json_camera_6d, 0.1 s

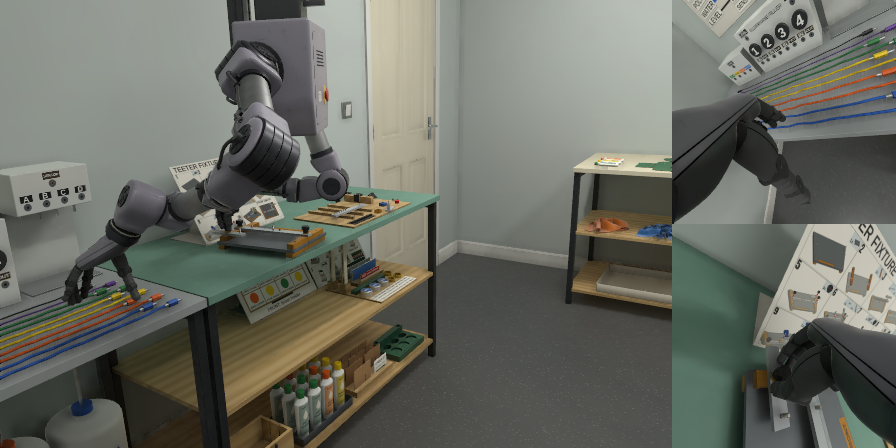R -370 7 1846, 5 97 26, -54 -19 82, 27, tips 14 26 124, 22 68 125, 5 68 125, -12 43 56, -28 40 51. L -465 145 1116, 4 96 26, 99 -2 -11, 96, tips 15 12 123, 26 -105 124, 5 -106 125, -16 -106 122, -40 -102 103. Base. Camera 541, -4 -97 -26
{"right": {"position": [-0.370, 0.007, 1.846], "rotation": [-0.839, 0.183, -0.512, -0.541, -0.187, 0.820], "gripper": 0.027, "thumb": [0.014, 0.026, 0.124], "index": [0.022, 0.068, 0.125], "middle": [0.005, 0.068, 0.125], "ring": [-0.012, 0.043, 0.056], "little": [-0.028, 0.040, 0.051]}, "left": {"position": [-0.465, 0.145, 1.116], "rotation": [0.104, -0.262, 0.959, 0.994, -0.015, -0.112], "gripper": 0.096, "thumb": [0.015, 0.012, 0.123], "index": [0.026, -0.105, 0.124], "middle": [0.005, -0.106, 0.125], "ring": [-0.016, -0.106, 0.122], "little": [-0.040, -0.102, 0.103]}, "base": [0.000, 0.000, 0.000]}

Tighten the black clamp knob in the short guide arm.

{"right": {"position": [-0.369, 0.006, 1.845], "rotation": [-0.482, 0.247, -0.841, -0.875, -0.084, 0.477], "gripper": 0.027, "thumb": [0.015, 0.026, 0.124], "index": [0.022, 0.068, 0.125], "middle": [0.005, 0.069, 0.125], "ring": [-0.012, 0.042, 0.060], "little": [-0.027, 0.037, 0.057]}, "left": {"position": [-0.465, 0.144, 1.116], "rotation": [0.103, -0.262, 0.960, 0.994, -0.014, -0.111], "gripper": 0.096, "thumb": [0.015, 0.012, 0.123], "index": [0.026, -0.105, 0.124], "middle": [0.005, -0.106, 0.125], "ring": [-0.016, -0.106, 0.122], "little": [-0.040, -0.102, 0.103]}, "base": [0.000, 0.000, 0.000]}
